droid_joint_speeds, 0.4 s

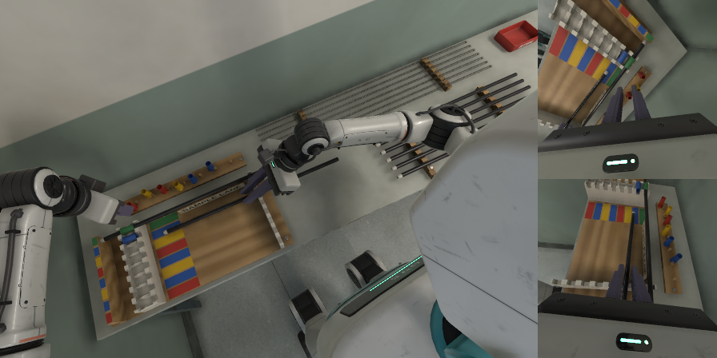R joints 64 18 -72 95 -107 60 -10, 469 123 72, 12 65 -75, 98 -18 0, 17. L joints 109 57 -104 80 97 -83 -29, 561 395 168, 20 -2 -98, 76 63 14, 20. Torso joints 269. Base. Camera 201 147 775, 37 -13 -92, -50 -86 -8

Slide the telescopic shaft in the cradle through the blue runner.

[-0.04, 0.01, -0.02, -0.01, -0.02, -0.03, -0.02, 0.87, 0.00, 0.00, 0.00, 0.00, 0.00, 0.00, 0.00, 0.84, 0.000, 0.000, 0.000, 0.000]
